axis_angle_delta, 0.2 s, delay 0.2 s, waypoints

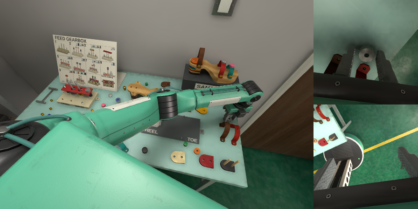R 495 -415 521, 0 0 -100, 0 -100 0, 110. L 658 -124 16, 0 1 -100, 57 -82 0, 38. Base. Head 27 52. Camera 122 31 659, 55 28 -79, 46 -89 0

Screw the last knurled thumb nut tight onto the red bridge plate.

right position: 0.0 0.1 0.0; rotation: -0.71 -0.71 0.02 0.1
left position: 0.0 0.0 -0.3; rotation: -0.30 -0.60 -0.74 0.3; gripper: 0.0
base: 0.0 0.0 0.0
head: -0.9 0.0
